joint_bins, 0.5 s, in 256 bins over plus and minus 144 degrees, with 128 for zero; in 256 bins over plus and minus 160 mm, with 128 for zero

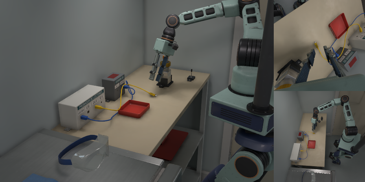R joints 65 69 80 107 -53 60 -146, 506 -3 100, 4 40 -92, 7 91 40, 38. Torso joints 357. Base. Camera -446 1107 652, 64 -66 -40, -72 -69 -2

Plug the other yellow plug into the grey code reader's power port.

127 132 127 124 129 132 120 71 127 128 128 128
